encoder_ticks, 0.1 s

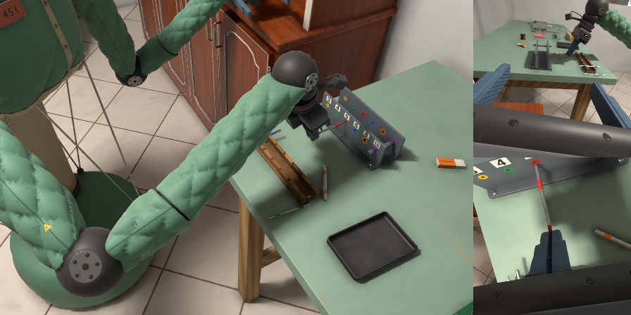R joints 56 17 -59 99 -127 91 15, 787 107 852, 23 27 -93, 77 -64 0, 3. L joints -3 14 42 129 93 -81 129, 552 456 952, 72 -69 -7, -69 -71 -12, 110. Torso joints 613. Camera 878 -601 1526, -25 63 -74, 93 37 0
2690,2246,1375,3176,605,3084,2220,3,2016,2209,2526,3513,3106,1124,3519,110,613

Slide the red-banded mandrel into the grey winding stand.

2690,2243,1374,3171,604,3081,2218,0,2016,2209,2526,3513,3106,1124,3519,110,613
